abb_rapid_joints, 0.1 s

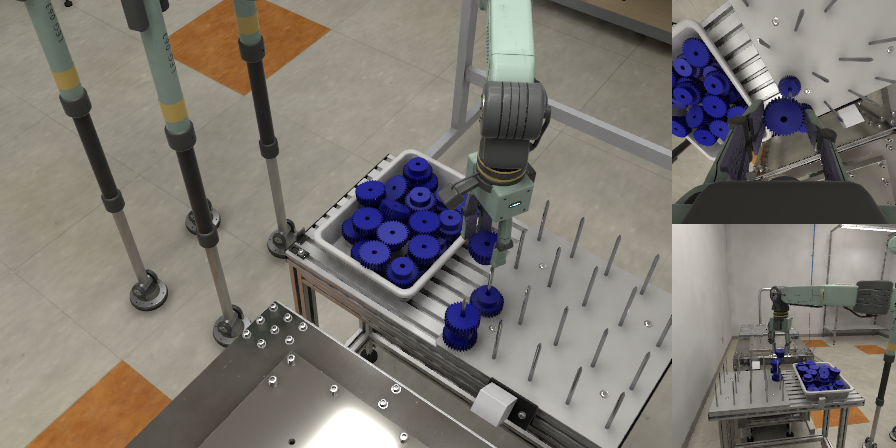R joints -18 95 91 91 84 89 61, 714 -257 160, -1 0 -100, 72 -69 -1, 50. Torso joints 541. Base. Camera 834 -975 1016, -30 59 -75, 91 40 -4
MoveAbsJ [-17.8,95.3,90.9,91.0,84.2,89.5,60.7], vmax, fine, tool0;
g_MoveTo 50.0;
Set_torso [541.3];
Set_base [0.0,0.0,0.0];

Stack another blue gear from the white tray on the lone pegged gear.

MoveAbsJ [-17.2,95.4,91.3,89.1,85.0,89.1,61.4], vmax, fine, tool0;
g_MoveTo 40.8;
Set_base [-0.1,0.0,0.0];
